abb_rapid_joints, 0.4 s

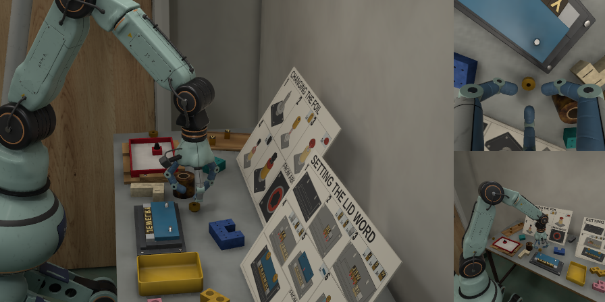R joints 31 11 110 8 49 -131, 366 -216 43, 0 0 -100, -9 100 0, 42, tips 0 -29 133, 25 15 132, -25 14 132. Torso joints 136. Base. Camera 182 -1805 901, 15 89 -42, 99 -16 1
MoveAbsJ [30.6,11.4,109.9,8.0,49.0,-130.7], vmax, fine, tool0;
g_MoveTo 41.6;
Set_thumb [0.0,-28.9,132.6];
Set_index [24.9,14.6,132.5];
Set_middle [-24.8,14.3,132.3];
Set_torso [135.5];
Set_base [0.0,0.0,0.0];

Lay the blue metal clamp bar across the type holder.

MoveAbsJ [30.4,12.4,110.6,8.2,47.2,-130.6], vmax, fine, tool0;
g_MoveTo 41.3;
Set_thumb [0.0,-28.3,132.3];
Set_index [25.4,14.5,133.1];
Set_middle [-25.1,14.3,132.7];
Set_base [0.1,0.0,0.0];
